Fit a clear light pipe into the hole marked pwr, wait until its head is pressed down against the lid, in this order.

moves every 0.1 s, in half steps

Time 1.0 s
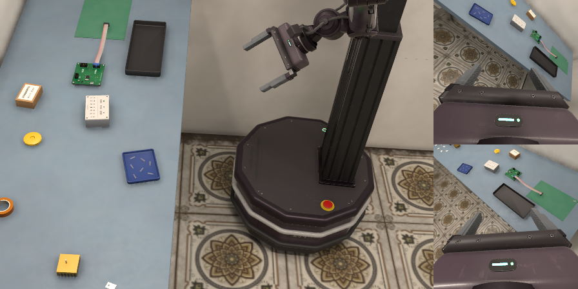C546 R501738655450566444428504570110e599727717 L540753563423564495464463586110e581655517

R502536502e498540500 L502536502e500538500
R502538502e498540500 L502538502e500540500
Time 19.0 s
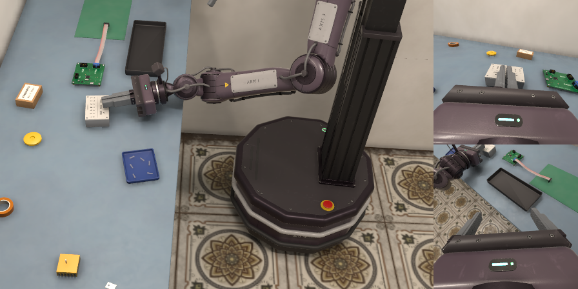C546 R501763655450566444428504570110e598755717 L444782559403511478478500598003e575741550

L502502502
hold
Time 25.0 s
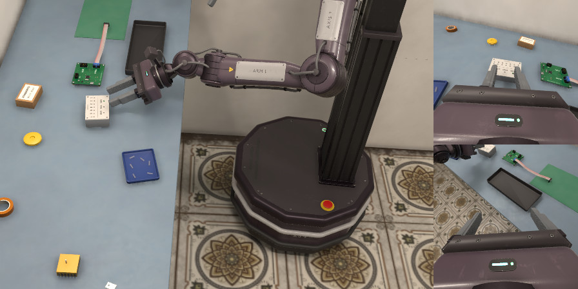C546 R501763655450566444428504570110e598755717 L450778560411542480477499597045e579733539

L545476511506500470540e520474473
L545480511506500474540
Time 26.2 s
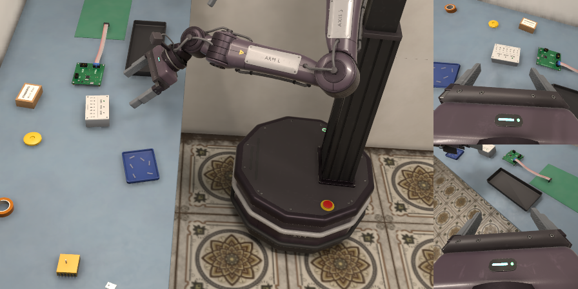C546 R501763655450566444428504570110e598755717 L461774563423561482477500597110e585728534

hold
hold
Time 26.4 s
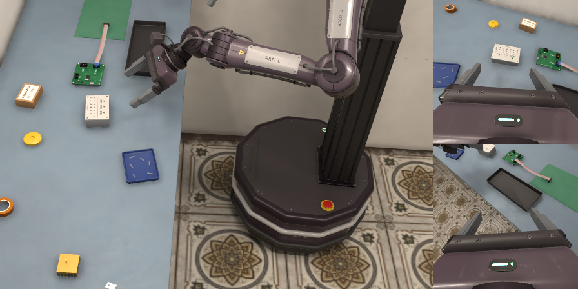C546 R501763655450566444428504570110e598755717 L461774563423561482477500597110e585728534

hold
hold
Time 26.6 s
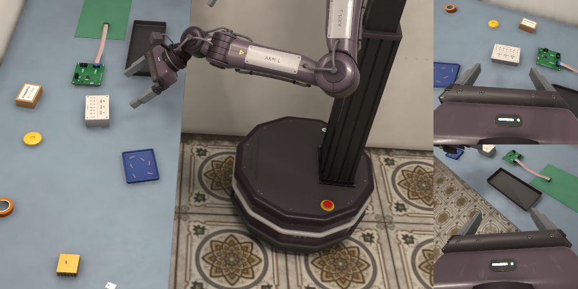C546 R501763655450566444428504570110e598755717 L461774563423561482477500597110e585728534

hold
hold
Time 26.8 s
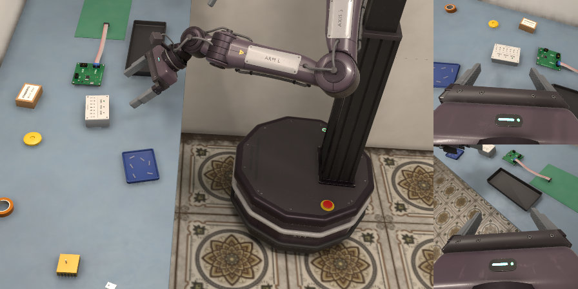C546 R501763655450566444428504570110e598755717 L461774563423561482477500597110e585728534

hold
hold
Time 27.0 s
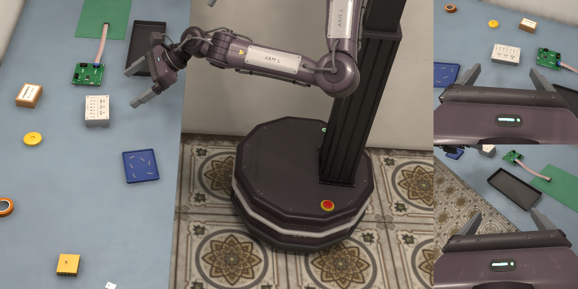C546 R501763655450566444428504570110e598755717 L461774563423561482477500597110e585728534

hold
hold
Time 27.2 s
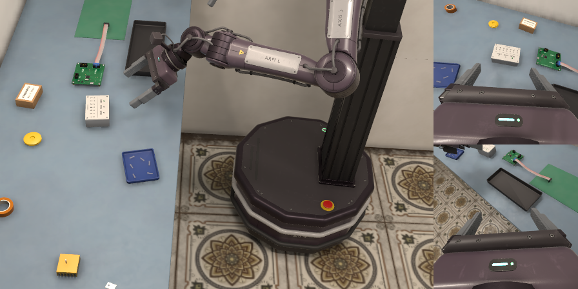C546 R501763655450566444428504570110e598755717 L461774563423561482477500597110e585728534

done
